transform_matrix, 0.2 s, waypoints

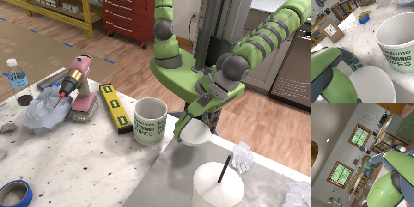R 472 -61 409, 40 91 9, 91 -41 0, 118, tips 15 -28 141, 23 110 144, 6 110 144. L 494 415 104, 2 0 -100, -100 9 -2, 118, tips 14 26 142, 24 -106 144, 6 -107 144. Camera 999 760 717, -52 -56 -65, -77 64 6
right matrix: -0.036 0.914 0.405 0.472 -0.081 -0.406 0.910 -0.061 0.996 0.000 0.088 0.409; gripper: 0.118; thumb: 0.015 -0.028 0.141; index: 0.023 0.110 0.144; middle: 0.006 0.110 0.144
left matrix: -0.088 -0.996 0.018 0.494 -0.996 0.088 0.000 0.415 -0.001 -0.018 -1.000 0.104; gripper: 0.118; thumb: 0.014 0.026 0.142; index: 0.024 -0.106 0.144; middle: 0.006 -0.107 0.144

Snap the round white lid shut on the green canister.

right matrix: -0.036 0.914 0.405 0.472 -0.081 -0.407 0.910 -0.061 0.996 0.000 0.088 0.409
left matrix: -0.088 -0.996 0.010 0.506 -0.996 0.088 -0.001 0.386 0.000 -0.010 -1.000 0.158; gripper: 0.103; thumb: 0.017 -0.011 0.150; index: 0.021 -0.080 0.144; middle: 0.006 -0.092 0.144
